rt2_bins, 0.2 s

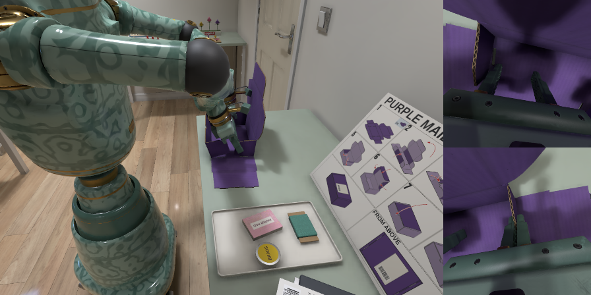R 489 -32 39, 45 -2 -89, -3 -100 0, 3. L 492 130 16, 19 -1 -98, -6 -100 0, 56. Base. Camera 374 -680 505, 7 81 -58, 100 -9 -1

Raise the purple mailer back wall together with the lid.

0 128 128 128 128 128 128 245 128 128 128 128 128 128 126 128 128 128
